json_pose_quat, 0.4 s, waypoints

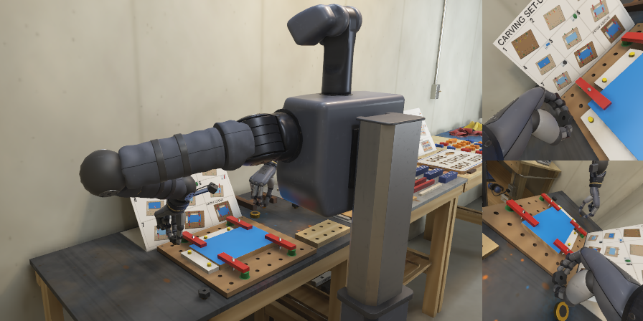R 488 -124 72, 0 0 -100, -21 98 0, 26, tips 15 27 124, 24 68 125, 6 67 125, -10 42 56, -22 42 51. L 406 279 71, -1 0 -100, -100 5 1, 25, tips 15 -26 124, 24 -67 125, 6 -67 125, -10 -43 56, -22 -41 51. Base. Camera -647 763 628, 79 -55 -26, -57 -82 0
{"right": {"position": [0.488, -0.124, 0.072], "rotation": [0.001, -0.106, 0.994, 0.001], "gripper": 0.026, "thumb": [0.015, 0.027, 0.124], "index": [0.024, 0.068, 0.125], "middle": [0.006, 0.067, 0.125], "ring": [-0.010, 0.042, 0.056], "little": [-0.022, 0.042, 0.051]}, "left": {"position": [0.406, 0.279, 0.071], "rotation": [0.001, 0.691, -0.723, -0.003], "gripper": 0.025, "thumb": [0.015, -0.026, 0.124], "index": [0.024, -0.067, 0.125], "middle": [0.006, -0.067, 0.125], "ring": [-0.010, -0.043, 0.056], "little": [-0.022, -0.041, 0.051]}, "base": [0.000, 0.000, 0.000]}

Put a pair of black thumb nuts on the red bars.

{"right": {"position": [0.479, -0.050, 0.072], "rotation": [0.000, -0.131, 0.991, 0.000], "gripper": 0.011, "thumb": [0.016, 0.039, 0.121], "index": [0.023, 0.061, 0.123], "middle": [0.006, 0.062, 0.124], "ring": [-0.011, 0.042, 0.056], "little": [-0.021, 0.041, 0.052]}, "left": {"position": [0.430, 0.230, 0.072], "rotation": [0.000, 0.577, -0.817, -0.001], "gripper": 0.010, "thumb": [0.015, -0.039, 0.120], "index": [0.023, -0.061, 0.124], "middle": [0.006, -0.061, 0.123], "ring": [-0.010, -0.044, 0.056], "little": [-0.021, -0.041, 0.052]}}
